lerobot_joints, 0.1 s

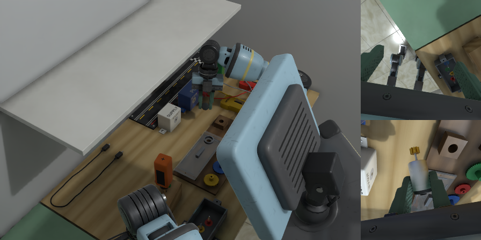R joints -45 52 95 101 102 -105 84, 176 -646 109, 10 25 -96, -95 31 -2, 27. L joints 152 8 -90 77 -64 100 -108, 499 -11 278, 0 0 -100, 0 -100 0, 110. Torso joints 291. Base. Camera 528 383 1083, -17 -70 -70, -97 24 0
{"right_j1.pos": -44.9, "right_j2.pos": 52.0, "right_j3.pos": 95.0, "right_j4.pos": 101.2, "right_j5.pos": 102.1, "right_j6.pos": -105.2, "right_j7.pos": 84.2, "right_grip.pos": 24, "left_j1.pos": 152.0, "left_j2.pos": 7.5, "left_j3.pos": -89.7, "left_j4.pos": 76.9, "left_j5.pos": -64.0, "left_j6.pos": 99.6, "left_j7.pos": -108.2, "left_grip.pos": 100, "t1.pos": 291.3, "forward.pos": 0.0, "left.pos": 0.0, "turn_left.pos": 0.0}

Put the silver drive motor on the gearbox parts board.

{"right_j1.pos": -43.8, "right_j2.pos": 47.7, "right_j3.pos": 93.9, "right_j4.pos": 96.6, "right_j5.pos": 111.8, "right_j6.pos": -103.7, "right_j7.pos": 89.4, "right_grip.pos": 15, "left_j1.pos": 152.3, "left_j2.pos": 7.5, "left_j3.pos": -90.0, "left_j4.pos": 76.9, "left_j5.pos": -63.6, "left_j6.pos": 99.5, "left_j7.pos": -108.4, "left_grip.pos": 100, "t1.pos": 290.0, "forward.pos": -0.3, "left.pos": 0.0, "turn_left.pos": 0.0}
